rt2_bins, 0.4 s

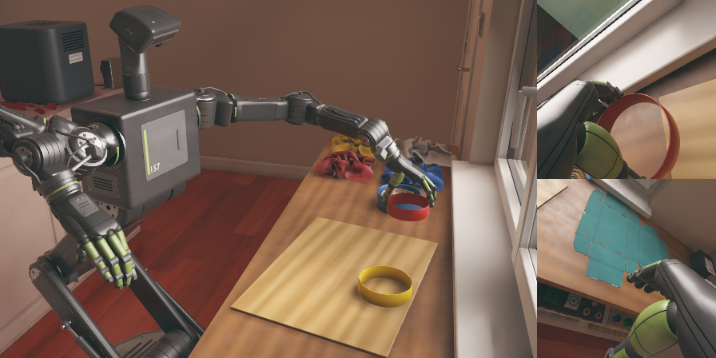R 300 -411 236, 0 0 -100, 100 0 0, 96, tips 15 -12 123, 21 106 124, 4 106 125, -13 107 122, -28 104 102. L 616 390 105, 2 0 -100, -93 -35 -2, 96, tips 15 14 122, 21 -111 121, 4 -110 123, -13 -106 122, -28 -104 103. Base. Camera 949 -957 728, -46 80 -38, 87 50 -1

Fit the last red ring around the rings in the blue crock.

0 128 128 128 128 128 128 0 128 128 128 128 128 128 128 128 128 128 128 128 128 128 128 101 194 128 128 128 142 2 128 128 128 127 129 128 128 128 128 128 128 128 128 128 128 128 128 128
